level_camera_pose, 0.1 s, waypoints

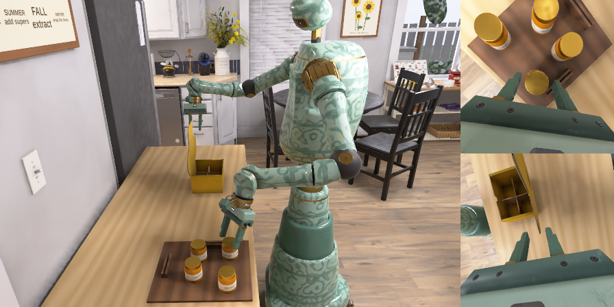R -188 504 1511, -2 93 -38, -100 -1 3, 34. L -21 658 835, -31 93 -20, -56 -1 83, 63. Base. Camera 1597, -1 39 92, 100 3 0
R453626628498593462400499503034 L495664459469593480444499583063 B500500500

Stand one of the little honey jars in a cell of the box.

L495666459468593480444499583063 B500501500
